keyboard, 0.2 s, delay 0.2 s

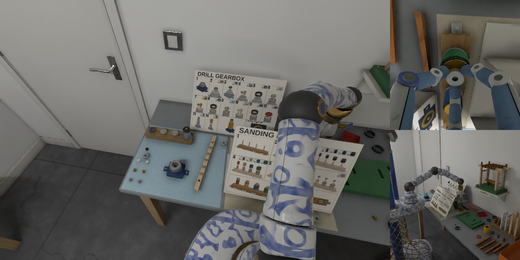R 506 669 473, 1 100 0, -62 1 -79, 22, tips 0 -19 146, 17 9 146, -16 9 146. Base. Camera 781, 0 78 63, 100 0 0

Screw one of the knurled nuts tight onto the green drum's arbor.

> z7 thumb 0 -4 0 index 2 1 0 middle -3 2 0
